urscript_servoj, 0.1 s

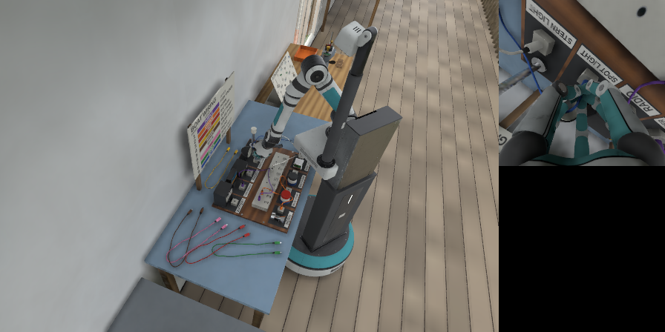R joints -67 31 135 -87 20 40, 298 343 872, 40 6 -91, -34 94 -8, 0, tips 0 -7 144, 9 -3 145, 5 6 142, -6 7 145, -8 -4 145. Torso joints 734. Base. Camera -725 1041 2196, 55 -35 -76, -49 -87 4
servoj([-1.1686, 0.5386, 2.3506, -1.5156, 0.3491, 0.7034])
rq_move(255)
set_thumb([0.000, -0.007, 0.144])
set_index([0.009, -0.003, 0.145])
set_middle([0.005, 0.006, 0.142])
set_ring([-0.006, 0.007, 0.145])
set_little([-0.008, -0.004, 0.145])
set_torso([0.734])
set_base([0.000, 0.000, 0.0000])

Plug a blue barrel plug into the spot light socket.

servoj([-1.1799, 0.5543, 2.3507, -1.5799, 0.3691, 0.7811])
rq_move(207)
set_thumb([0.000, 0.015, 0.126])
set_index([-0.024, 0.008, 0.113])
set_middle([-0.014, -0.018, 0.115])
set_ring([0.014, -0.020, 0.114])
set_little([0.024, 0.008, 0.113])
set_base([0.000, 0.000, -0.0002])
